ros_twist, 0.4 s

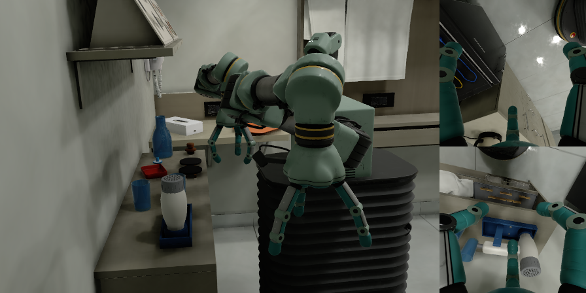R 336 135 202, 0 0 -100, 34 94 0, 76, tips 0 -46 146, 40 23 146, -40 23 146. L 269 637 221, 0 0 -100, 0 -100 0, 142, tips 0 82 147, 71 -41 147, -71 -41 147. Base. Camera 464 1244 545, -8 -96 -27, -100 9 -4

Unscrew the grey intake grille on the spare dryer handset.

right_twist: {linear: {x: 0.001, y: 0.001, z: 0.000}, angular: {x: 0.00, y: 0.00, z: 0.00}}
right_gripper: {position: 0.076}
right_thumb: {thumb_x: 0.000, thumb_y: 0.000, thumb_z: 0.000}
right_index: {index_x: 0.000, index_y: 0.000, index_z: 0.000}
right_middle: {middle_x: 0.000, middle_y: 0.000, middle_z: 0.000}
left_twist: {linear: {x: 0.001, y: 0.002, z: -0.001}, angular: {x: -0.01, y: 0.00, z: 0.00}}
left_gripper: {position: 0.142}
left_thumb: {thumb_x: 0.000, thumb_y: 0.000, thumb_z: 0.000}
left_index: {index_x: 0.000, index_y: 0.000, index_z: 0.000}
left_middle: {middle_x: 0.000, middle_y: 0.000, middle_z: 0.000}
cmd_vel: {linear: {x: 0.136, y: 0.102}, angular: {z: 0.350}}
